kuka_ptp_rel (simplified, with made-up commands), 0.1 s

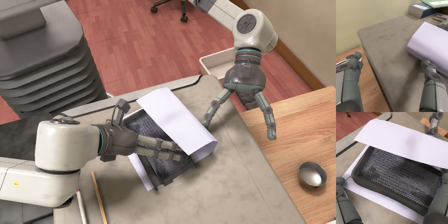R joints 72 15 -78 69 -79 61 -169, 541 151 45, -19 66 -73, 89 43 16, 126, tips 0 -102 125, 12 102 129, -12 103 129. L joints 18 46 -5 87 -86 52 -156, 651 334 66, 60 -60 -53, -74 -67 -9, 126, tips 0 75 145, 12 -74 147, -12 -74 147. Torso joints 185. Camera 875 51 571, -55 27 -79, 51 86 -7

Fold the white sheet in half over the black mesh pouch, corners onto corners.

R: PTP_REL {A1 -0.06, A2 0.30, A3 0.02, A4 0.37, A5 -0.14, A6 -0.30, A7 0.53}
L: PTP_REL {A1 0.16, A2 0.12, A3 -0.16, A4 0.36, A5 -0.23, A6 -0.06, A7 0.57}
